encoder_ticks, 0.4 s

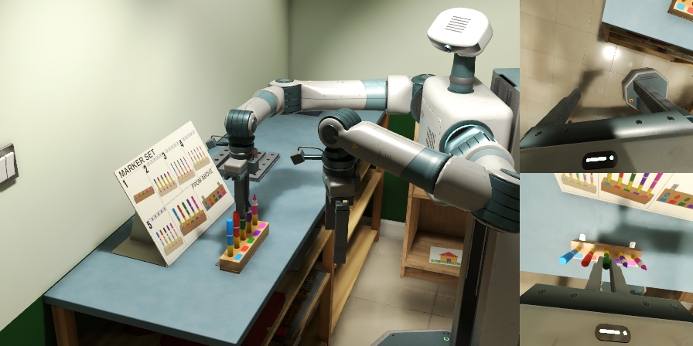R joints 88 9 -83 81 -93 96 -85, 640 34 934, 0 0 -100, -40 -92 0, 16. L joints 143 74 -123 117 110 -100 41, 446 453 1081, 0 0 -100, 0 -100 0, 128. Torso joints 654. Base. Camera 655 1699 1836, -3 -90 -43, -100 4 0
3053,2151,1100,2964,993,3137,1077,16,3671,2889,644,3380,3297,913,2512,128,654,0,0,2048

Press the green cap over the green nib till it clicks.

3061,2151,1104,2966,1000,3144,1079,0,3673,2890,644,3382,3298,912,2513,128,654,0,0,2048
